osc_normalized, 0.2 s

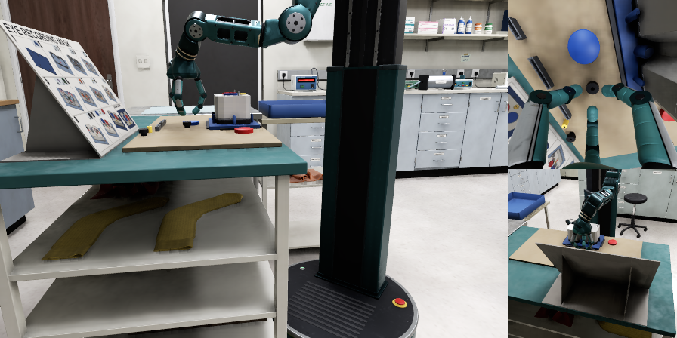R 333 -388 926, 0 0 -100, 6 100 0, 36, tips 0 -27 152, 22 13 152, -22 13 152. Base. Camera 1046 402 1014, -77 -58 -26, -60 80 -1

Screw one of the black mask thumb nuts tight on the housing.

[-0.002, 0.003, -0.100, 0.000, 0.000, 0.000, 0.51, 0.000, 0.000, 0.000, 0.000, 0.000, 0.000, 0.000, 0.000, 0.000, 0.000, 0.000, 0.000]
